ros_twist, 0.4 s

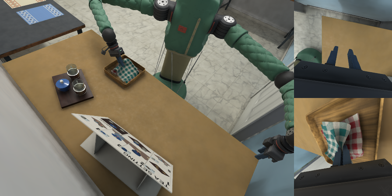R 544 -370 854, 17 50 -85, -28 -80 -53, 3. L 906 511 949, 0 0 -100, 89 -45 0, 30. Base. Camera 1288 -20 1618, -57 -9 -81, -32 94 12

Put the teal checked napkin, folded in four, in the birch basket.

right_twist: {linear: {x: -0.005, y: -0.015, z: -0.027}, angular: {x: 0.10, y: -0.02, z: 0.00}}
right_gripper: {position: 0.000}
left_twist: {linear: {x: 0.001, y: 0.000, z: -0.001}, angular: {x: 0.00, y: 0.00, z: 0.00}}
left_gripper: {position: 0.030}
cmd_vel: {linear: {x: 0.000, y: 0.000}, angular: {z: 0.000}}
